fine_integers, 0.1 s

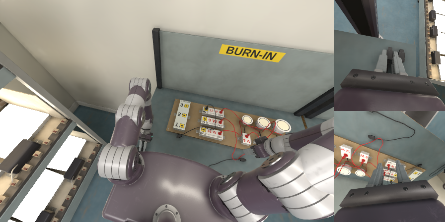R 288 -326 262, 17 13 -98, -58 82 1, 36. L 218 240 18, -71 1 -71, 1 100 0, 18. Base. Camera 10 17 894, 52 14 -84, 25 -97 0
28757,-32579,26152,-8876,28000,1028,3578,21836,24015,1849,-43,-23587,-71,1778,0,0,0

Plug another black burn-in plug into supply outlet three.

28775,-32555,26165,-8877,28007,1029,3578,22066,23895,3974,-180,-23707,-177,0,-5,0,0
